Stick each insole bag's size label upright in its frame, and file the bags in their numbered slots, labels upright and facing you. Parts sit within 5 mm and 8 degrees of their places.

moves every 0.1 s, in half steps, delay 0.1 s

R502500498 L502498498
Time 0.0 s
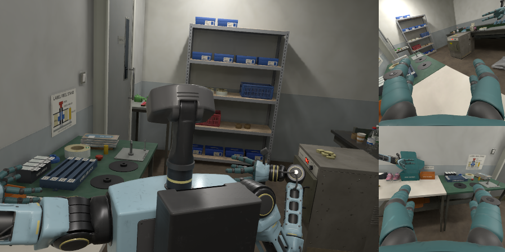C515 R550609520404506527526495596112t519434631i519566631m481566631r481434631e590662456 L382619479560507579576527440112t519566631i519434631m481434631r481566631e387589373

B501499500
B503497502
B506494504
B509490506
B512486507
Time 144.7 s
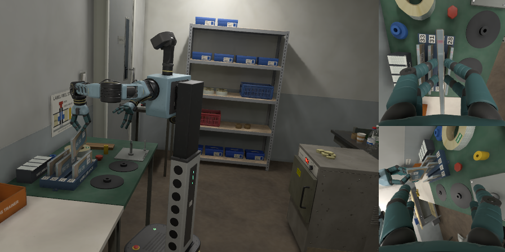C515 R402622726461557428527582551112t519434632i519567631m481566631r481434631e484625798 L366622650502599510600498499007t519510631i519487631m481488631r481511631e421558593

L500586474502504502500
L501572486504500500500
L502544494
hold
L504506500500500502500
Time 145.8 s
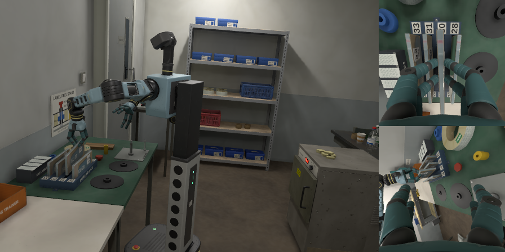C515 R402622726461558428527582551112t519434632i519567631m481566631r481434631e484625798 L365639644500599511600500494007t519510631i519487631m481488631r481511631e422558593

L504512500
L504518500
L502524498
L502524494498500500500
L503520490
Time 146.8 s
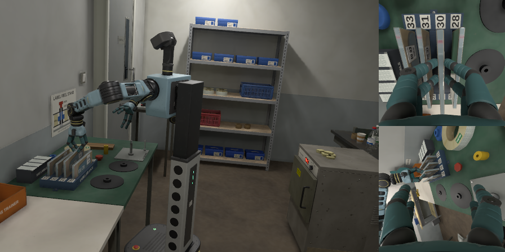C515 R402622726461558428527582551112t519434632i519567631m481566631r481434631e484625798 L366646641501600507600500492007t519510631i519487631m481488631r481511631e420560594

L503534512488500503500
L504530506
L502524500
L502514496498500500500
hold
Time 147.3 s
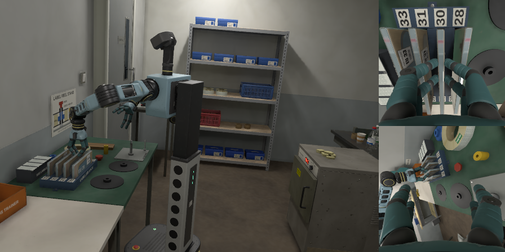C515 R402622726461558428527582551112t519434632i519567631m481566631r481434631e484625798 L365653643500600500600500492007t519510631i519487631m481488631r481511631e416564595

hold
hold
hold
L502500504
L504500506t500493498i500513495m500513495r500488495
L504498506t500498499i500505498m500504498r500496498
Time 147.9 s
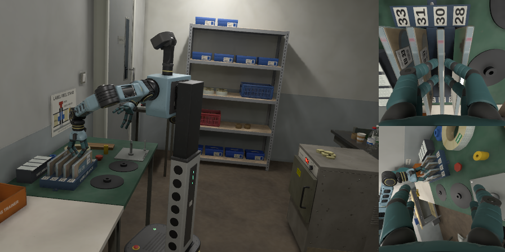C515 R402622726461557428527582551112t519434632i519567631m481566631r481434631e484625798 L365653643500600500600500492007t519510631i519487631m481488631r481511631e415564596

L504496506t500501500i500499500m500499500r500501500
L502490504t500503500i500497500m500497500r500503500
L502482502t500505500i500495500m500495500r500505500
L500464500t500507500i500494500m500494500r500506500
L498444496500500502500i500496500m500496500
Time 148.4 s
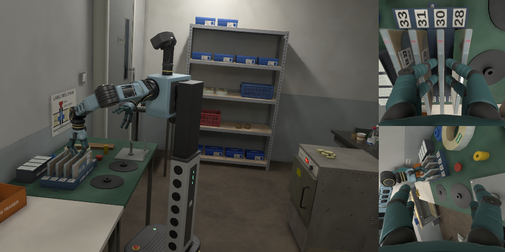C515 R402622726461558428527582551112t519434632i519567631m481566631r481434631e484625798 L365652643500600500600500492013t519513631i519484631m481485631r481514631e415564596

L489422487503500508500t500503500i500499500
L478406478505500514500t500505500i500496500m500495500r500506500e543468483
L466396467510500523500t500517500i500484500m500483500r500517500
L459396463512500529500t500528500i500472500m500472500r500528500
L461410461514500531500t500535500i500464500m500464500r500536500
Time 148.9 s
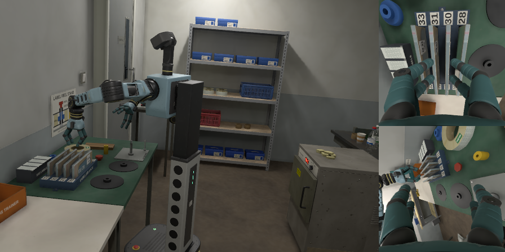C515 R402622726462557428527582551112t519434632i519567631m481566631r481434631e484625798 L361635640491600503599509492038t519528631i519474631m481473632r481527631e422558593

L468428467512500529500t500533499i500465499m500465499r500535499
L480454478t500521499i500476499m500476499r500523499
L491476491503500510500t500511499r500513499
L498490498502500504500
hold
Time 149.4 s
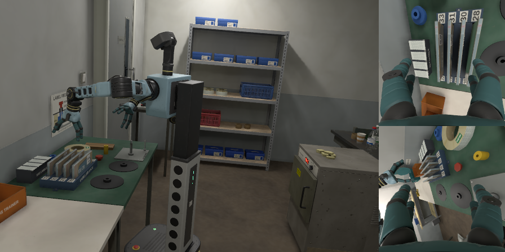C515 R402622726461558428527582551112t519434632i519567631m481566631r481434631e484625798 L355624634477597510597524493112t519566631i519435631m481435631r481565631e432553591

hold
hold
hold
hold
hold
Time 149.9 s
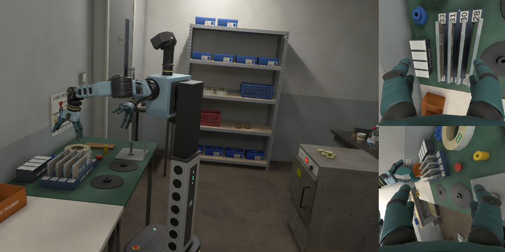C515 R402622726461558428527582551112t519434632i519567631m481566631r481434631e484625798 L355623634476597510597525493112t519566631i519434631m481434631r481566631e433553591

hold
hold
hold
hold
hold
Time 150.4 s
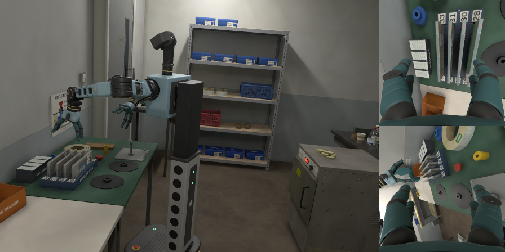C515 R402622726461558428527582551112t519434632i519567631m481566631r481434631e484625798 L355623634476597510597525493112t519566631i519434631m481434631r481566631e432553591

done
